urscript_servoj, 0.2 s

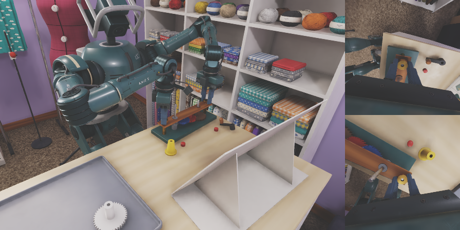R joints 97 27 -79 107 100 -102 -132, 395 -65 86, 0 0 -100, 56 -83 0, 25. L joints 132 41 -125 108 119 -76 134, 428 188 85, 0 -2 -100, 99 -16 0, 25. Torso joints 278. Base. Camera 843 -605 520, -52 69 -51, 78 62 4
servoj([1.6866, 0.4717, -1.3771, 1.8694, 1.7453, -1.7721, -2.3084]) # right
rq_move(197) # right
servoj([2.3105, 0.7131, -2.1894, 1.8765, 2.0822, -1.3320, 2.3388]) # left
rq_move(197) # left
set_torso([0.278])
set_base([0.000, 0.000, 0.0000])

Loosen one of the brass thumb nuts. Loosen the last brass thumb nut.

servoj([1.6712, 0.4688, -1.3595, 1.8696, 1.7359, -1.7863, -2.5885]) # right
rq_move(255) # right
servoj([2.3403, 0.6895, -2.2273, 1.8745, 2.1108, -1.3099, 2.6107]) # left
rq_move(255) # left
